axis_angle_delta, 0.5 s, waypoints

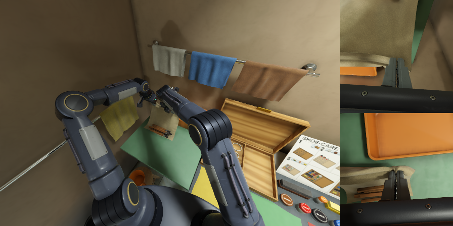R 581 142 204, 40 -10 -91, -26 -97 -1, 2. L 622 292 205, 40 -11 -91, 26 97 0, 2. Base. Head 15 45. Camera 52 23 736, 68 18 -71, 26 -97 0

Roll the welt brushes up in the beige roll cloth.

right position: 0.0 0.0 0.4; rotation: -0.38 -0.92 0.13 0.5; gripper: 0.3
left position: 0.0 0.0 0.3; rotation: -0.60 -0.80 0.07 0.2; gripper: 0.3
base: 0.0 0.0 0.0
head: 0.2 0.0
